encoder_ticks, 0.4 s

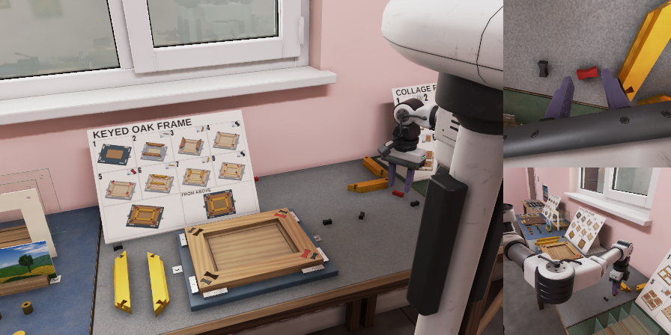R joints 77 87 -95 103 -94 86 -92, 695 -213 36, 0 0 -100, 88 47 0, 40. Torso joints 626. Base. Camera -177 466 613, 87 -23 -44, -28 -96 -5
2920,3042,971,3218,983,3026,1004,40,626,0,0,2048

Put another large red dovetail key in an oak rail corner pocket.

2918,3035,960,3216,974,3017,1010,40,626,0,0,2048
